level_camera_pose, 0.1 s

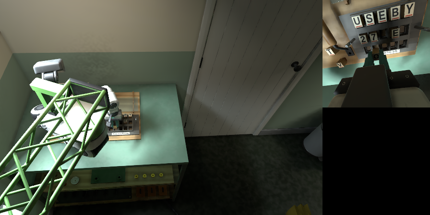R -216 1186 770, 0 100 -1, 100 0 8, 19. Base. Camera 1266, 4 79 61, 100 -6 0
R446797443500600499600500508019 B500500500

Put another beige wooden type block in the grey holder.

R446801442500600500600500508000
